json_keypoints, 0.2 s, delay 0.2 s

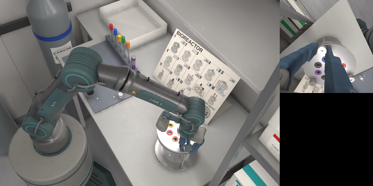R 265 -531 206, -1 0 -100, -19 98 0, 25. Base. Camera -248 -668 1223, 50 34 -80, 56 -83 0
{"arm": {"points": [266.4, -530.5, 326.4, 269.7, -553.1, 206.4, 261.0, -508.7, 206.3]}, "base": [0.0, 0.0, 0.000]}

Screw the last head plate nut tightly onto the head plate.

{"arm": {"points": [275.7, -533.4, 326.9, 263.6, -545.8, 207.0, 287.0, -521.0, 206.9]}, "base": [0.0, -0.1, 0.000]}
